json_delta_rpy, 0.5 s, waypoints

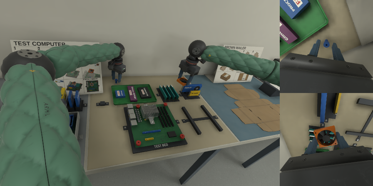R 812 -251 933, 0 0 -100, -94 -35 0, 59. L 987 147 833, 0 0 -100, 70 71 0, 40. Base. Camera 208 247 1380, 72 -27 -64, -23 -96 14

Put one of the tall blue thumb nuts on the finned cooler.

{"right": {"position": {"x": 0.0, "y": 0.2, "z": -0.1}, "rotation": {"roll": -0.1, "pitch": 0.0, "yaw": 0.0}, "grip": 0.48}, "left": {"position": {"x": 0.2, "y": 0.0, "z": -0.3}, "rotation": {"roll": -0.2, "pitch": 0.0, "yaw": -0.4}, "grip": 0.13}, "base": {"forward": 0.0, "left": 0.1, "turn_left": 0.0}}
